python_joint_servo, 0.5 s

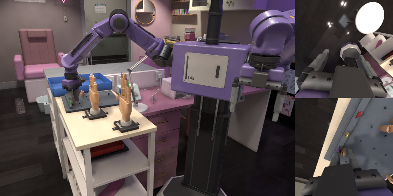R joints 139 27 -49 89 36 -55 31, 360 -636 44, 0 0 -100, -100 -9 0, 29. L joints 152 36 34 96 -16 -95 60, 504 248 245, 0 0 -100, 0 -100 0, 94. Torso joints 734. Base. Camera 1115 268 475, -81 -47 -35, -51 86 2
right.servo_j([2.421, 0.474, -0.847, 1.558, 0.635, -0.953, 0.549])
right.gripper.move(0.029)
left.servo_j([2.645, 0.624, 0.591, 1.670, -0.279, -1.664, 1.046])
left.gripper.move(0.094)
torso.move(0.734)
base.move(0.000, 0.000, 0.000)

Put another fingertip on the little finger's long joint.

right.servo_j([2.440, 0.461, -0.858, 1.562, 0.633, -0.973, 0.552])
right.gripper.move(0.000)
